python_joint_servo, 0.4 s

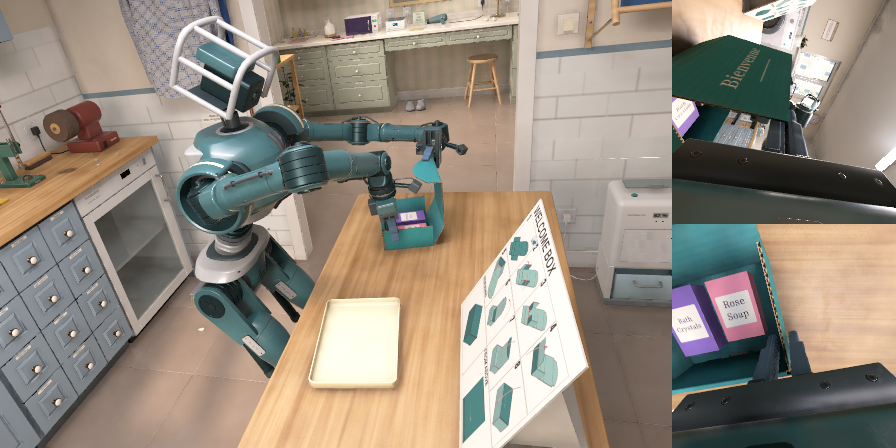R joints 113 19 -117 105 -80 64 68, 436 -38 929, 14 4 -99, 22 -98 -1, 14. L joints 62 48 -60 78 -21 71 6, 509 136 1061, -10 -100 1, 3 0 100, 2. Torso joints 362. Base. Camera 658 -1138 1607, -29 83 -49, 96 25 -15
right.servo_j([1.974, 0.334, -2.039, 1.837, -1.403, 1.112, 1.190])
right.gripper.move(0.014)
left.servo_j([1.083, 0.845, -1.043, 1.369, -0.359, 1.241, 0.109])
left.gripper.move(0.002)
torso.move(0.362)
base.move(0.000, 0.000, 0.000)

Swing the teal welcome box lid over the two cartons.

right.servo_j([2.019, 0.531, -1.963, 1.889, -1.284, 1.104, 1.229])
right.gripper.move(0.015)
left.servo_j([1.006, 0.949, -0.973, 1.610, -0.561, 1.118, -0.282])
left.gripper.move(0.000)
